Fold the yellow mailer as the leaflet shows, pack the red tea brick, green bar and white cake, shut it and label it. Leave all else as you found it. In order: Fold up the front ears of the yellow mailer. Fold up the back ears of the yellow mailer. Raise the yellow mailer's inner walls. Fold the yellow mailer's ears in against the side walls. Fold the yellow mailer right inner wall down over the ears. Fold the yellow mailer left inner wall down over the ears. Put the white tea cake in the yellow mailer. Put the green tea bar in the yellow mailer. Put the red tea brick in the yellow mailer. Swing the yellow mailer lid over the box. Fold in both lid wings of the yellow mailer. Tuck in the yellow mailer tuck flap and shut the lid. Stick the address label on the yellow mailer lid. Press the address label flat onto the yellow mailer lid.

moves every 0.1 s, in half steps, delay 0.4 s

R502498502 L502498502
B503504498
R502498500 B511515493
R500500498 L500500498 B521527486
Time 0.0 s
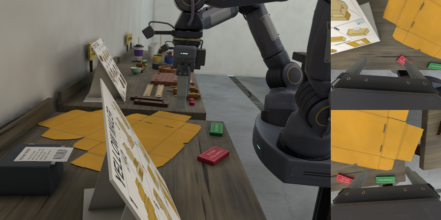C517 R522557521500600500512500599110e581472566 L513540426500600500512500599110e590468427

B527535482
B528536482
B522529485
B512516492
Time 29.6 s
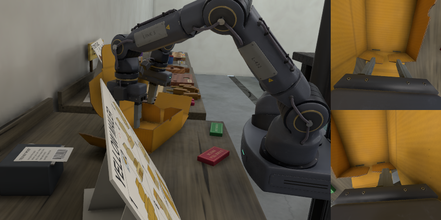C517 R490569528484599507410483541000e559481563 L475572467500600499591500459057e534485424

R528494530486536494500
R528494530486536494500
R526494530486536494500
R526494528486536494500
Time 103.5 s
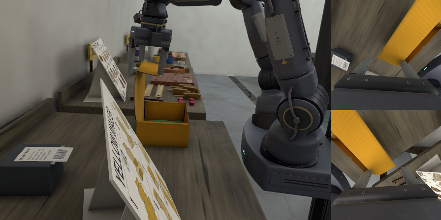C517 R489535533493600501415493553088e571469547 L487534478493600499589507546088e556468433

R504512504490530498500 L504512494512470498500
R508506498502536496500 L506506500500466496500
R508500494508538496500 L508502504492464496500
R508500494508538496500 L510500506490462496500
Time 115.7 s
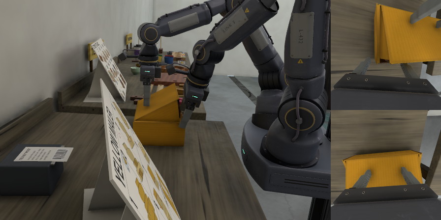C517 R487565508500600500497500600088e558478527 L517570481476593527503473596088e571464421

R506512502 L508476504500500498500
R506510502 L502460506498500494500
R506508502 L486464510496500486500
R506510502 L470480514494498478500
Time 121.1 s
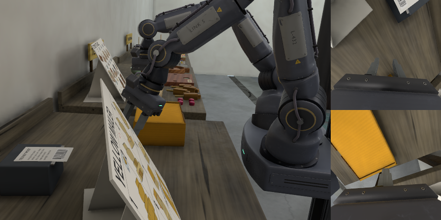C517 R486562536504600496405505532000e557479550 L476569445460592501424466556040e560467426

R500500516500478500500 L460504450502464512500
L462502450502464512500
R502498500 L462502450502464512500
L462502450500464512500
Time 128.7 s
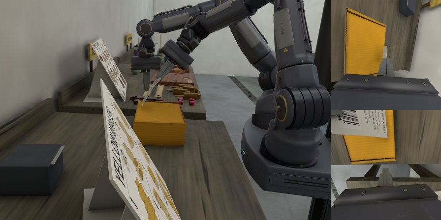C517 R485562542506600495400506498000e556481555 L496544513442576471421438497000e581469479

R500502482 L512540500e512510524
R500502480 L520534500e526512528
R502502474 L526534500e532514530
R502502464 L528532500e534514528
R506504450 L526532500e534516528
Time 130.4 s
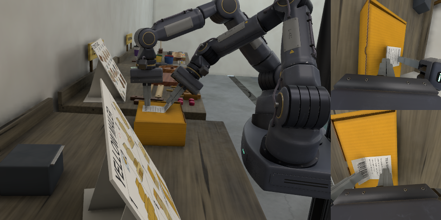C517 R488569512506600496400506497000e552482541 L506567513441576472421438497000e597480496

L500496498500500500520
Le508504504
L502492498
L504490500e514504504
L512482502e524504502
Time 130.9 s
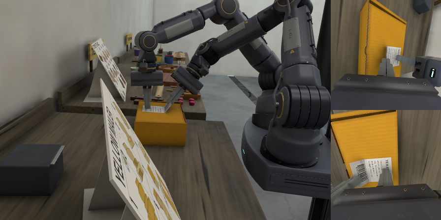C517 R488571511505600496400505497000e552483541 L506567513442576472421438497000e597480496

L514480504e526506502
L510486502e510496494
L504494500e490488488
L502496498500502498530e480482480
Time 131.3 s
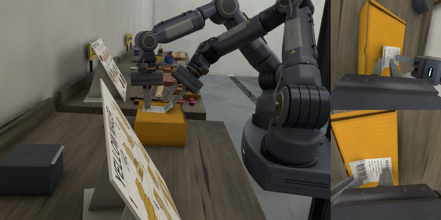C517 R488571511506600496400505497000e552483541 L506565513442576472421438497021e599480497

L510488490500504494500e488474468
R502510500 L518478478500510490500
R502500500 L518478458498516484500
R508488500 L514484440498522476500e480450424
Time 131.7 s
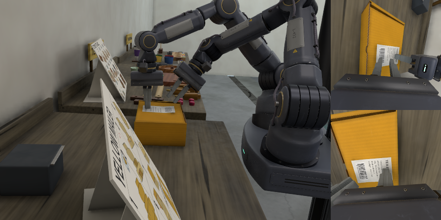C517 R488571511506600496400505497000e552483540 L508563514442576472421439497021e601480496

R528482500 L512488426498524472500e468448410
R546484500 L514488424498526472500
R548498500 L512490422496526472500
R538510500 L512490422496526472500
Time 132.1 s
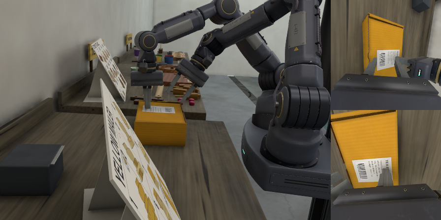C517 R488571511506600496400506497000e552483540 L511560508447581476416446505051e598473486

R524518502 L512490422498526470500
R512518502 L512488420498528470500
R504512500 L512488420496528470500
R502508500 L514490422496526472500
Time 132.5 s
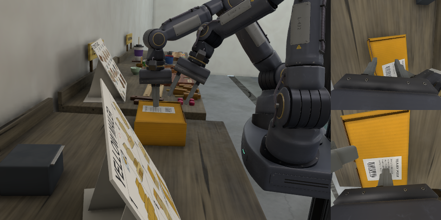C517 R496569511506600495400506497000e557478543 L513557492461591483409465523051e591463466

R502498500 L512490422496526472500
R506486500 L512488424496524472500
R526480500 L508490454498516482500
R546484502 L506496486
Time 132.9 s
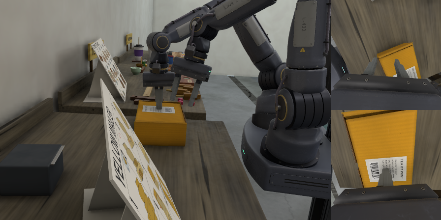C517 R498571512505600495400505497000e558477543 L515555475479597488410486542051e584460445

R548498504
R540510502
R522518500
R510520500500498500500
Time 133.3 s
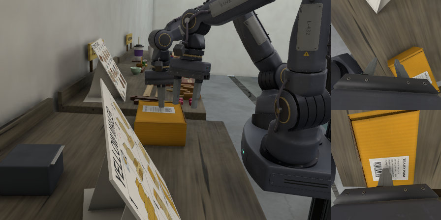C517 R501569512506600495400506497000e560476544 L517553462493599489416500555051e582460434

R504514500
R502502502
R502480504
R502454510500500500540
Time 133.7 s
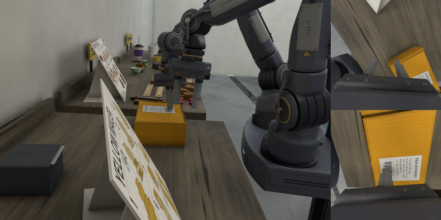C517 R508571512506600495400506497000e565473545 L517554463493599488416500555051e582460434

R502440522500500500540
R502444540500500500540
R502452560500500500540
R502458576500500500540
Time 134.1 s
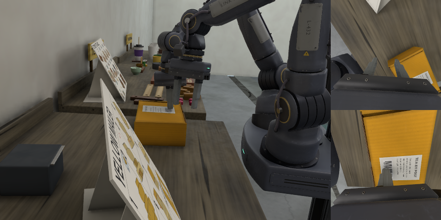C517 R508569512506600495400506496000e565473546 L517554463493599488416500555051e582460434

R502462584500500500527
R502462586
R502464580
R502468570
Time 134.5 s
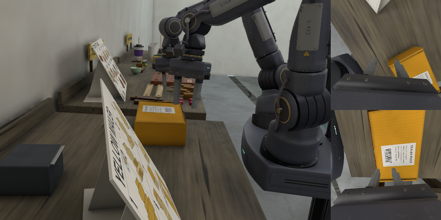C517 R508558522506600495400505496040e571470551 L517554463493599488416500555051e582460434

R502480548
R502488524
hold
R502498500
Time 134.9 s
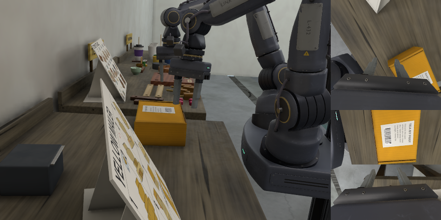C517 R508550540506600495400505496060e577468558 L517554463493599488416500555051e582460434

hold
hold
hold
hold
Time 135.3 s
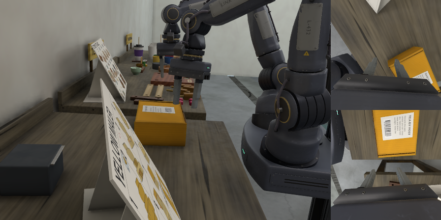C517 R508548544506600495400505496060e579468561 L517554463493599488416500555051e582460434

hold
hold
hold
hold
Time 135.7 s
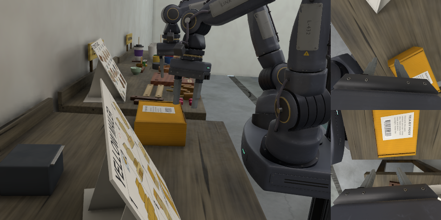C517 R508548544506600495400505496060e579468561 L517554463492599488416500555051e582460434

hold
hold
hold
hold
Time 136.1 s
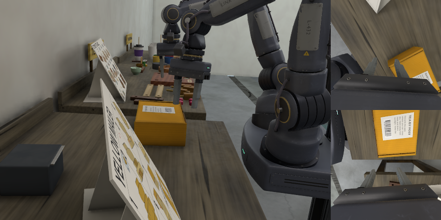C517 R508548544506600495400505496060e579468561 L517554463492599488416500555051e582460434

done
